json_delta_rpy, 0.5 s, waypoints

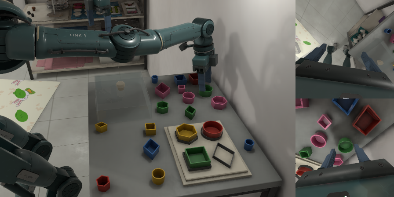R 642 -413 46, 5 -17 -98, 93 37 -2, 59. L 466 -5 187, 0 0 -100, 0 -100 0, 110. Base. Camera -98 -948 612, 53 62 -58, 76 -65 0

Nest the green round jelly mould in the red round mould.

{"right": {"position": {"x": 2.3, "y": -1.6, "z": -12.8}, "rotation": {"roll": 0.0, "pitch": 0.0, "yaw": 0.5}, "grip": 0.50}, "base": {"forward": -0.1, "left": 0.0, "turn_left": 0.0}}
